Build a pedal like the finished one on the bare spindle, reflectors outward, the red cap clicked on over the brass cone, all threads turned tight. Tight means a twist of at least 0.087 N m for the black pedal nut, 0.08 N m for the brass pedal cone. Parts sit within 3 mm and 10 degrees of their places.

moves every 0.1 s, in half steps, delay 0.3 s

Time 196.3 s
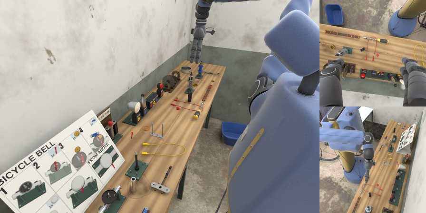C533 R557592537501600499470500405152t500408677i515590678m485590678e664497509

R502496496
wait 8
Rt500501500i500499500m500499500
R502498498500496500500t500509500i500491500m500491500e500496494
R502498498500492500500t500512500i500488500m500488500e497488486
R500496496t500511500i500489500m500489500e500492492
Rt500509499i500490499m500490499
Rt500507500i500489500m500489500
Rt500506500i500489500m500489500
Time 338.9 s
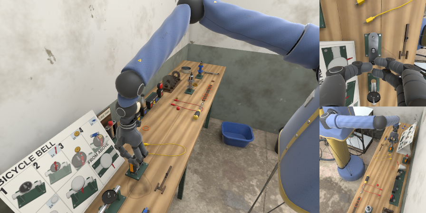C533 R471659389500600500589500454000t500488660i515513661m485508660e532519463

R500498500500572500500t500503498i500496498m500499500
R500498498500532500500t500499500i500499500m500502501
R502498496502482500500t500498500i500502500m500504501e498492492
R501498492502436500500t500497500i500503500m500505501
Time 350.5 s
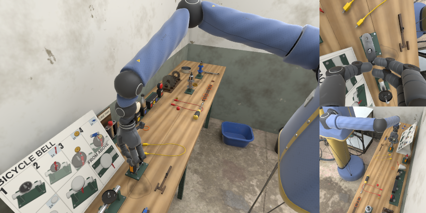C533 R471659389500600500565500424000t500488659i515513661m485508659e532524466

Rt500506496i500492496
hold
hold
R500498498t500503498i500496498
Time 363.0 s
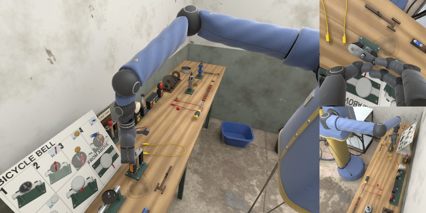C533 R470659390500600500505500400000t500489659i515514662m485501656e532532470

Rt500502499i500498499m500499500
R502498496500498500500t500499500i500501500m500501500
R502498496500492500500t500497500i500503500m500503500
R502498494500462502500t500496500i500505500m500504500
R501498492500428502500t500496500i500503500m500508502e497474484
R503498492500412500500i500499499m500509503e497464478
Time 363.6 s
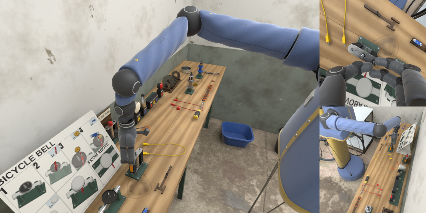C533 R470659390500600500505500400000t500489659i515514662m485502656e532533470

R505498492502410500500i500497499
R506498494502410502500t500500499m500505502
R506496494500414500500i500498499
R504496496500446500500m500502501e499480488
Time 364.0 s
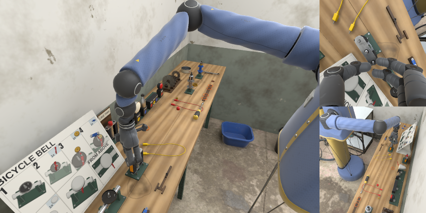C533 R471660389500600500557500418006t500484659i515517661m485510658e532527467

R502498498
hold
hold
hold
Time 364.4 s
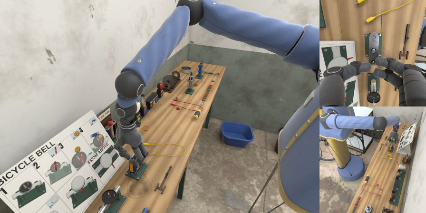C533 R471659389500600501589500454007t500485658i515514660m485513660e532520463

R500498498500538500500
R498498500500576500500
R498500504500586500500e499540518
R496500504500582500500t500504500i500496500m500496500
R498500498500548500500t500505500i500495500m500495500
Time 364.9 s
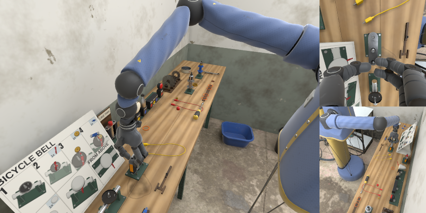C533 R471659389500600500583500444007t500485658i515514660m485514660e532522464

Ri500495500
Rt500499500i500500499m500495500
R502498498500506500500t500505496i500494496m500497498
R500496500500532500500t500511492i500490493m500493495
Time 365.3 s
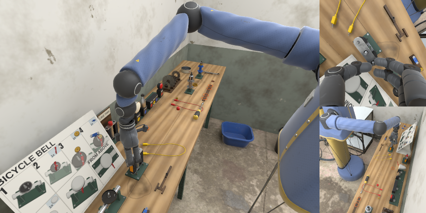C533 R470660390500600500542500409003t500487659i515513661m485511660e532529468

R500496502500554500500t500516489i500486492m500491493e500520508
R500496502500540500500t500515490
Rt500515490i500484491m500494497
Rt500515490i500483491m500495498
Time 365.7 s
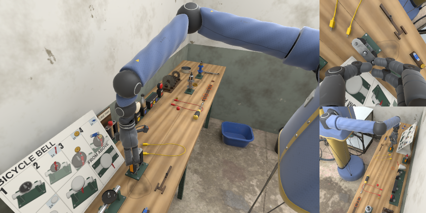C533 R471660390500600500536500407000t500487659i515512660m485507659e532530469

hold
R502498496500502500500t500515490i500482491
R502498496500512500500
R502498498500520500500
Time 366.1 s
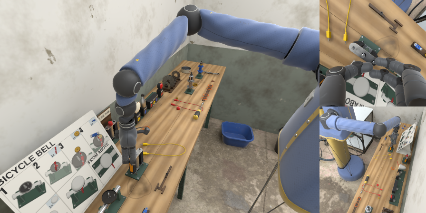C533 R470660390500600500514500401000t500489659i515514661m485502655e532531470

R502498498500516500500
hold
Rt500516489i500481489m500495497
hold
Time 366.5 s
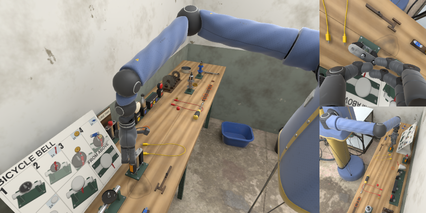C533 R470659390500600500508500400000t500489659i515513662m485501656e533532470

Rt500512492i500486492m500496498
Rt500504498i500495498m500499500
R502498496502498500500t500499500i500501500m500501500
Rt500498500i500502500m500502500
R500498496500492500500t500496500i500504500m500504500
R500498496500462500500t500496500m500508501
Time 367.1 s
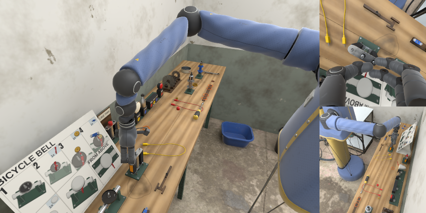C533 R470659390500600500504500400000t500489659i515513662m485502656e533533471

R502498494500428500500i500501499m500508502e497472484
R503498490500414500500i500499499m500507503
R505496492500410502500t500500499i500498498m500505502
R506498494500408502500i500498499e499466482
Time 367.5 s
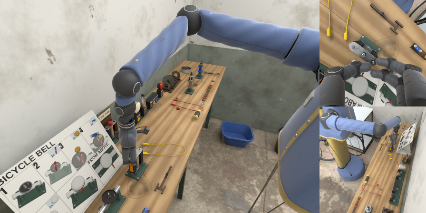C533 R470660390500600500525500403004t500485659i515517662m485507657e532532469

R506496494500414500500m500502501
R504498494500448500500
R502498498500482500500m500501501
hold
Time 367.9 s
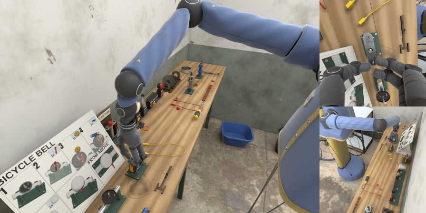C533 R471660389500600500581500442007t500485659i515515660m485513659e532523465

hold
hold
R504498494500472500500
R504500494500448500500t500504500i500496500m500496500
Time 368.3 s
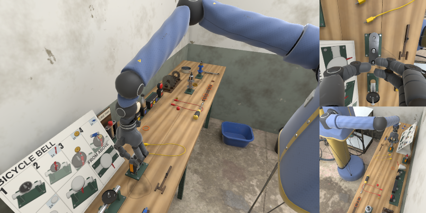C533 R472659389500600500589500455007t500485658i515514660m485514660e532520464

R504500496502460500500t500505500i500495500m500495500
R502498498500484500500i500495500m500495500
R500498498500498500500t500499500i500499500m500500499
R500498498500508502500t500505496i500494496m500497497e498502496
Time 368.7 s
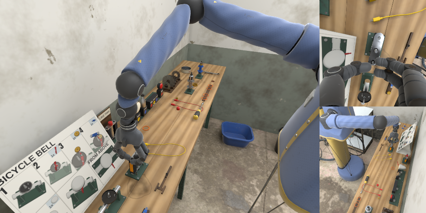C533 R472660388500600500597500477004t500486658i515513660m485512660e532518462

R500498498500534500500t500511492i500490493m500493495
R498496498500556500500t500515490i500486492m500489494
R498496498500540500500i500486491
Rt500515490i500484491m500494497
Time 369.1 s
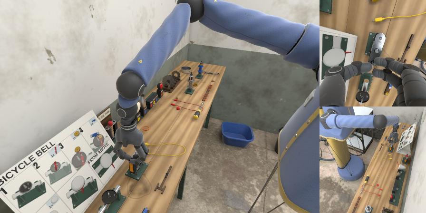C533 R472660389500600500597500475001t500487659i515512661m485509658e532517462

Rt500515490i500483490m500495498
hold
R502498498500506500500t500516490i500482490
R500498498500532500500
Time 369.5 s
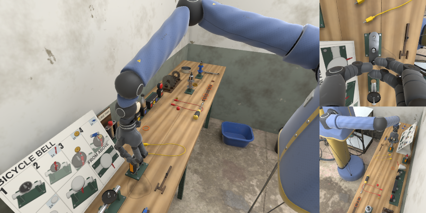C533 R471660389500600500589500454000t500489659i515513661m485502655e532521464

R498498500500554500500
R500500500502540500500e498516504
hold
Ri500480489m500494497
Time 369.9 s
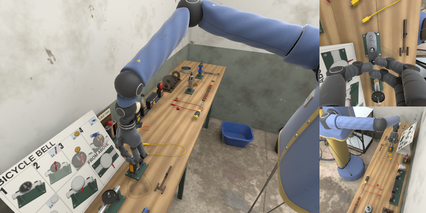C533 R471659389500600500580500440000t500489659i515514662m485501656e532522465

R502498498500500500500
Rt500512492i500485492m500496498
Rt500504497i500495497m500499499
R500500498t500499500i500501500m500501500
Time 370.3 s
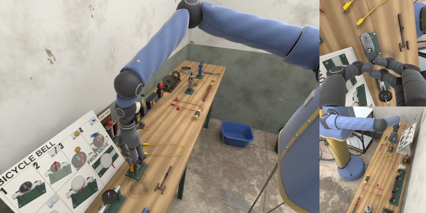C533 R471659389500600500572500431000t500489659i515514662m485501656e532524465

R500500498500498500500t500498500i500502500m500503500
R502498498500492500500t500496500i500504500m500504500
R502498496500468502500t500495500m500508501
R504498494500446502500t500497500i500500499m500509503
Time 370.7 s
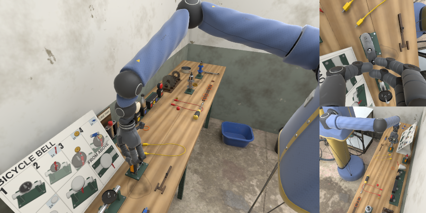C533 R471660389500600500572500431000t500489659i515514662m485501656e532524465

R504496496500460500500m500508503
Rt500500499m500505502
Ri500498499m500503501
hold
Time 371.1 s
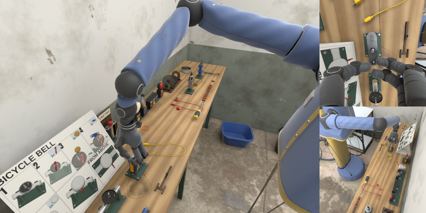C533 R471660389500600500588500453006t500484659i515516662m485510658e532522464

hold
R504500496502494500500t500504500i500495499m500497500
R504500496502490500500t500505500i500494499m500496500
hold
R502498496500506500500t500499500i500500499m500496501
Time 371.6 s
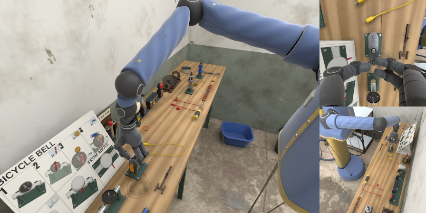C533 R471660389500600500589500455007t500484658i515515661m485513659e532521464

R500498498500532500500t500502498i500497498m500499500e500512508
R498498500500554500500t500509494i500492495m500495497
R498498500500540500500t500515490i500488493m500491493
Rt500516489i500486492m500490493
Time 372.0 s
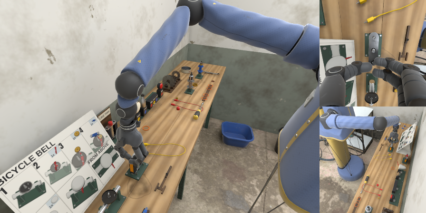C533 R472660389500600500590500457001t500487659i515512661m485510660e532521463

Rt500516490i500484492m500492496
R502498496i500483491
R502498496500506500500
R500498498500532500500t500516489i500482491m500495498
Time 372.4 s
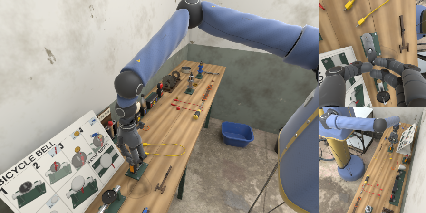C533 R471660389500600500576500435000t500488658i515513660m485502655e532524465

R498498502500554500500
R500498500500540500500
Rt500516489i500480490m500495497
hold
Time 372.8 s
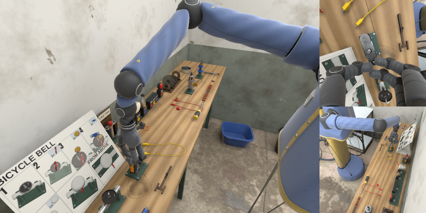C533 R471660389500600500568500427000t500489659i515514661m485501656e532525466

hold
R500498500502530500500e500508504
R498496502502556500500
R500498500500540500500t500517488m500495497
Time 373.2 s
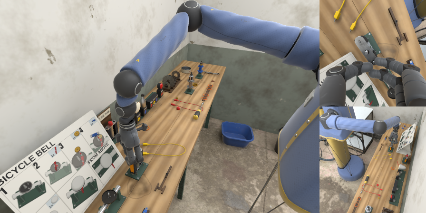C533 R471659389500600500554499416000t500489659i515513662m485501656e532527467

R502498498500514500500
hold
hold
R500498498500530502500
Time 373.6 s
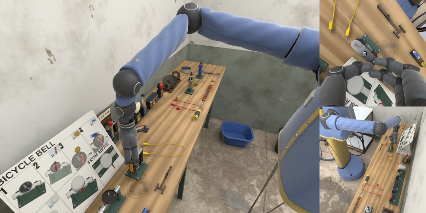C533 R471659390500600500530500405000t500489660i515513662m485501656e532530469

R500498502500554500500
R502498500500538500500
R502498498502514500500
hold
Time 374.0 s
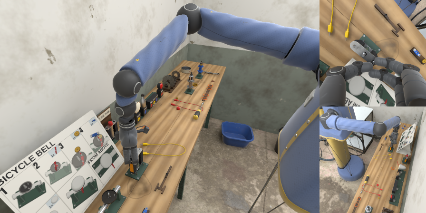C533 R471659390500600500521500402000t500489660i515513662m485501657e532531470

hold
R502498496t500509494i500489494m500497498
R502498496500498500500t500501500i500499500m500499500
Rt500498500i500501500m500502500
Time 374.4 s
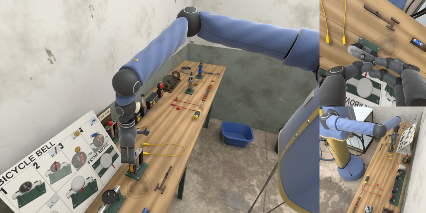C533 R471659390500600500504500400000t500489660i515513662m485501657e532533470

R502498496500492500500t500497500i500503500m500503500e500494498
R502498494500462502500t500496500i500505500m500504500e497482488
R501498492500428502500t500496499i500503499m500510502
R503496492500414500500t500498499i500500498m500510502
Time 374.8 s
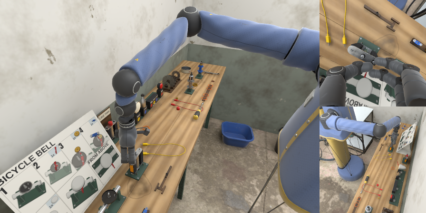C533 R471659390500600500505500400000t500488660i515513663m485501657e532533470

R504498494500410500500i500498498m500508502e497468480
R503498492500408500500m500504502
R505496492500416500500m500502501
R504498496500448500500
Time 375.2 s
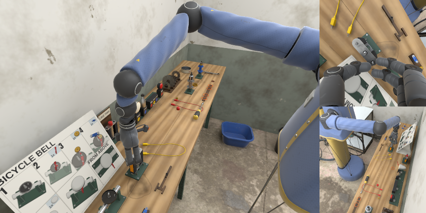C533 R471659389500600500549500413006t500484659i515517662m485509658e532528468

R502498498500482500500
R502498498i500499500
hold
hold
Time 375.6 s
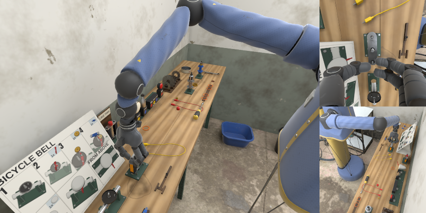C533 R472659388500600500588500452008t500484659i515515661m485513660e532521464

hold
R498500498500536500500e498516506
R496502500500572500500
R496502504500584500500
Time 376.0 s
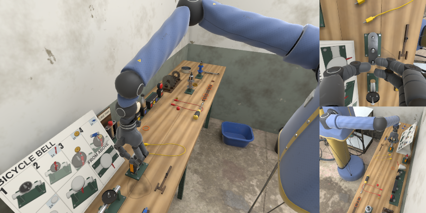C533 R472659389500600500589500455007t500484659i515514660m485514660e532521464

R496500504500578500500t500505500i500495500m500496501
R500498500502544500500
Rt500505499i500494499m500495500
Rt500500499i500498499m500498500
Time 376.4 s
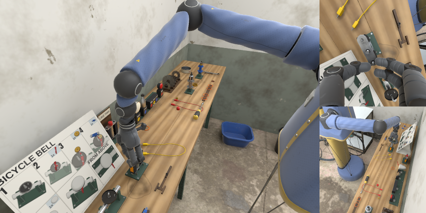C533 R471660389500600500561500421007t500484659i515514660m485514660e532526467

R500498496500506500500t500506496i500494496m500496497e500502500
R500496500500534500500t500512492i500489493m500492495e500510504
R500494502500554500500t500516489i500486491m500489493
R500494500500538500500i500485491
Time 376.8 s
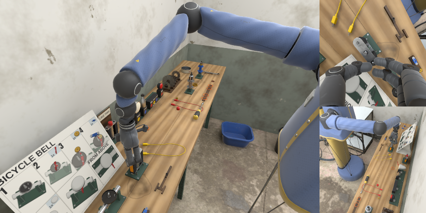C533 R471660389500600500544500410001t500487659i515512661m485509660e532529468

R500496498500514500500t500517488i500483490m500493496
Ri500482490m500495498
hold
R502496496500502500500t500517488i500481489m500494497
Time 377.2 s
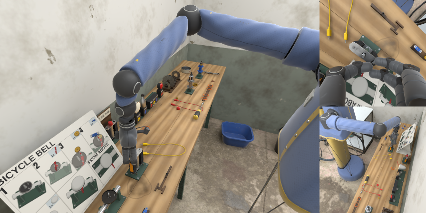C533 R471660390500600500518500402000t500488659i515513661m485502655e532531469

R502496498500516500500
R500496498502526500500
R502496498502520500500
hold
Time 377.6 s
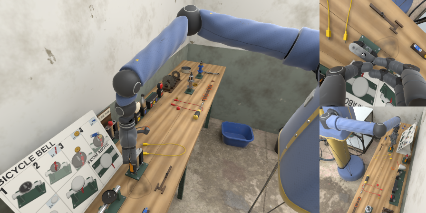C533 R471660390500600500515500401000t500489659i515513662m485501656e532532470

hold
R502496496500498500500t500513492i500485492m500496498
Rt500505497i500495497m500499499
R502496496500498500500t500499500i500501500m500501500
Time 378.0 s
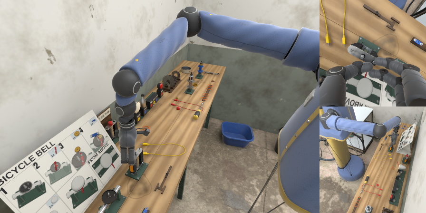C533 R470660390500600500504500400000t500489659i515513662m485501656e532533470

R502498496500492500500t500498500i500502500m500502500
R502498494500462500500t500496500i500504500m500503500e497486490
R502498494500430500500t500495499i500504499m500509501
R501496492500414502500t500497499i500501498m500510502
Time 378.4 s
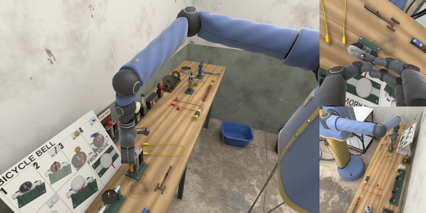C533 R471659390500600500505500400000t500489660i515513662m485501657e532533470

R505496492500408502500i500499498m500509502e497464478
R505498492500408500500i500498499m500505502e496462474
R504498494500416500500m500503502e497468476
R504498496500448500500
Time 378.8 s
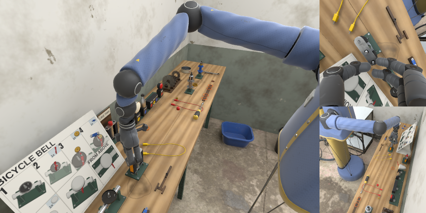C533 R471659389500600500557500418007t500484659i515516661m485510658e532528468

hold
R502498498500498500500
hold
hold
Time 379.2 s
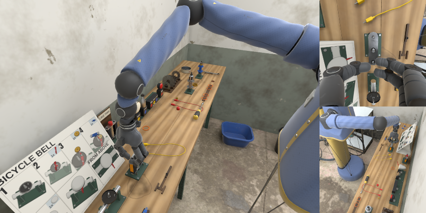C533 R472659389500600500589500455008t500484659i515515660m485514660e532520463

hold
R500500498500536500500
R496502500500572500500
R496502504500582500500
R496498502500578500500t500505500i500496500m500496500e499534512
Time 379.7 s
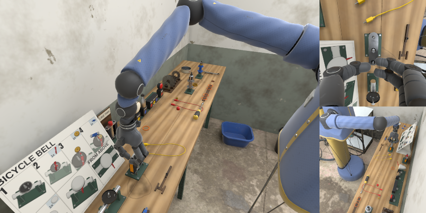C533 R472659389500600500589500455008t500484659i515515660m485514660e532520463

R500498500502546500500i500495500m500495500
R500498498502512500500t500505500i500495500m500495500
R502498496500500500500t500501500i500500499m500495500
R502498498500506500500t500505496i500494497m500497498
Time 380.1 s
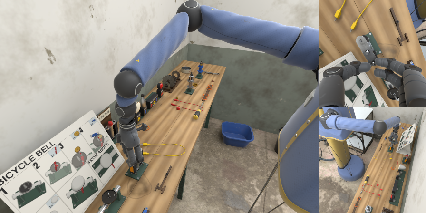C533 R471660390500600500556500417008t500484659i515515660m485514660e532528468

R500498500500528500500t500511492i500490493m500493495
R498496500500544500500t500515489i500485492m500490493
R500496498500532500500i500485491m500492494
Rt500516489i500483491m500494497
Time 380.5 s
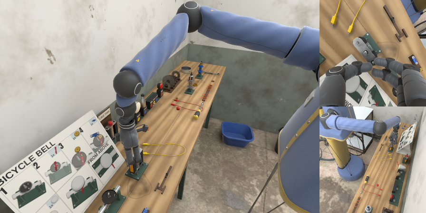C533 R471660390500600500544500410000t500487659i515513661m485508660e532528468

hold
Ri500482490
R502496498500504500500t500516489m500494497
R500496498500522500500
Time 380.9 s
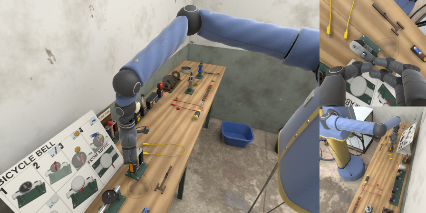C533 R470660390500600500522500403000t500489659i515513661m485502655e532531469

R500496500502536500500
R502498498502526500500
R502498498500510500500t500517489i500480489
hold
